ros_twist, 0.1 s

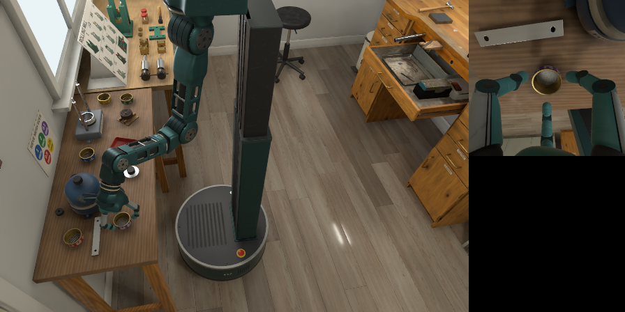R 378 278 49, 0 0 -100, -55 -84 0, 71, tips 0 -44 153, 38 22 153, -38 22 152. Base. Camera 83 871 1048, -10 -63 -77, -99 13 2

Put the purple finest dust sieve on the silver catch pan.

twist: {linear: {x: -0.001, y: 0.002, z: -0.065}, angular: {x: 0.00, y: 0.00, z: 0.00}}
gripper: {position: 0.066}
thumb: {thumb_x: 0.000, thumb_y: 0.000, thumb_z: 0.000}
index: {index_x: 0.000, index_y: 0.000, index_z: 0.000}
middle: {middle_x: 0.000, middle_y: 0.000, middle_z: 0.000}
cmd_vel: {linear: {x: 0.000, y: 0.000}, angular: {z: 0.00}}
